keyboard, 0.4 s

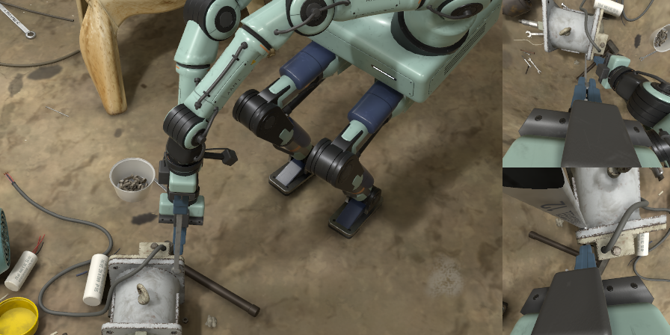R -82 1505 1090, -6 93 -36, -100 -7 -2, 0. L -72 1303 1046, -6 100 -1, -3 1 100, 7. Camera 1671, 4 75 66, 100 -5 0

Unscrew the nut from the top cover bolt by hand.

R> d5 r1 s3 i7 l1 L> d52 f13 w1 j14 x7
